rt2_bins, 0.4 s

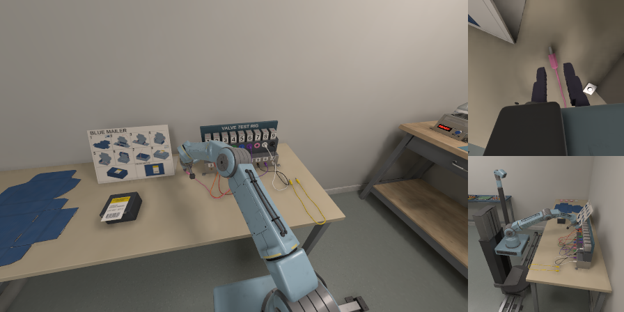R 742 333 54, 36 24 -90, 56 -83 0, 26. Base. Camera 25 170 672, 78 -14 -61, -17 -99 0

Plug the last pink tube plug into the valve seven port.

0 130 130 109 128 128 148 164 128 128 128
